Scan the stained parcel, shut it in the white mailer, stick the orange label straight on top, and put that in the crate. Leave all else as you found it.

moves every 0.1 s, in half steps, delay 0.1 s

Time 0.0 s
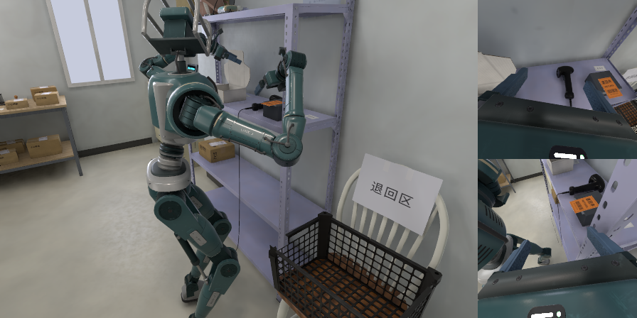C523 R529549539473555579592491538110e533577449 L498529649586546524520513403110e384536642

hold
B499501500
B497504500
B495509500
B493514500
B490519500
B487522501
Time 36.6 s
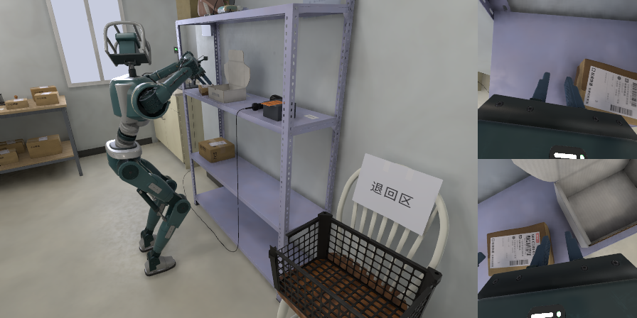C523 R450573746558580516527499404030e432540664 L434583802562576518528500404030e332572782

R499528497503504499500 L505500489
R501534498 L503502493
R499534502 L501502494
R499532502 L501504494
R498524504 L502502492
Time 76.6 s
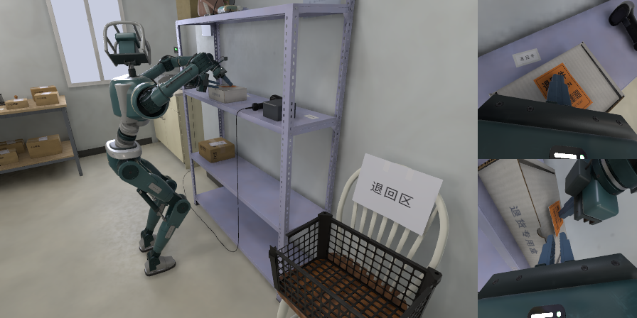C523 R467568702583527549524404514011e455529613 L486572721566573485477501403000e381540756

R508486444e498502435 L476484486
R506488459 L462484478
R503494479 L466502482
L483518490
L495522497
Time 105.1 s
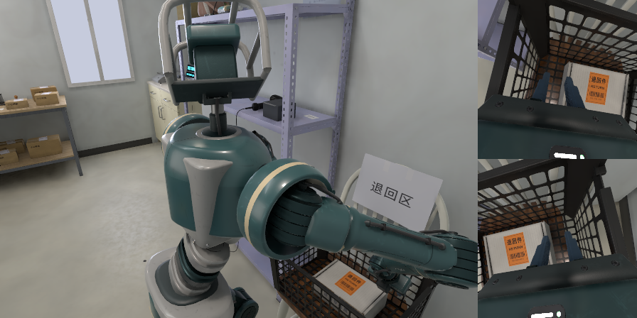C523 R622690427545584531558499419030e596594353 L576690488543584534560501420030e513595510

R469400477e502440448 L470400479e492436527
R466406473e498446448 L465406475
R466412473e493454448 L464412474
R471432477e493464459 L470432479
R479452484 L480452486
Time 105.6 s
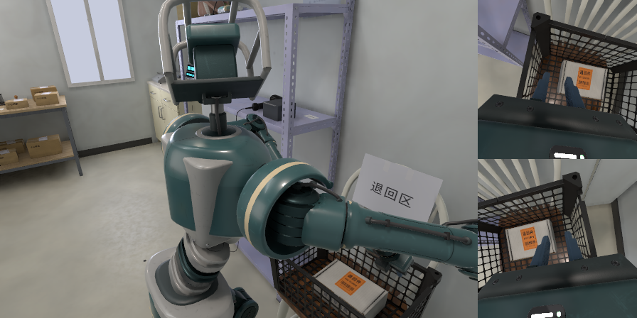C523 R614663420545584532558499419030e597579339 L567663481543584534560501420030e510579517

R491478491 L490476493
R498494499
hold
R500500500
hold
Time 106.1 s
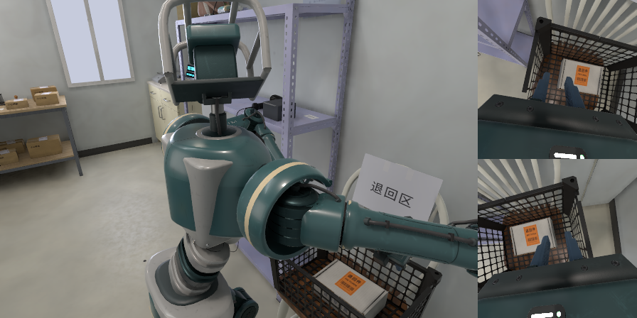C523 R611657418545584531558499419030e596576335 L565657479543584534560501420030e509575518

hold
hold
hold
hold
hold
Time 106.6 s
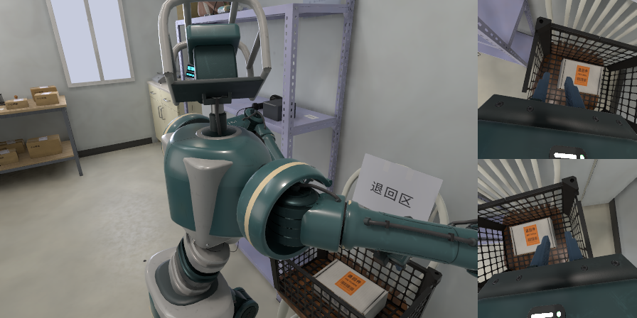C523 R611657418545584531558499419030e596576335 L565657479543584534560501420030e509575518

hold
hold
hold
hold
hold
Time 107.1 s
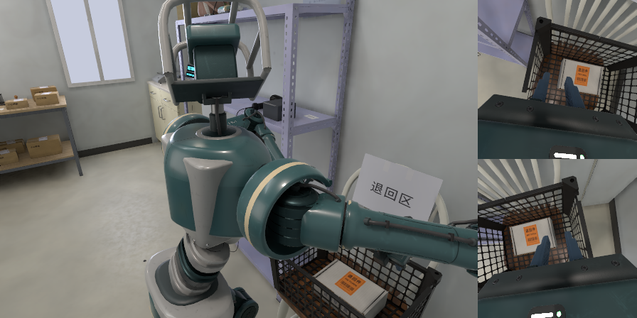C523 R611657418545584531558499419030e596576335 L565657479543584534560501420030e509575518

done
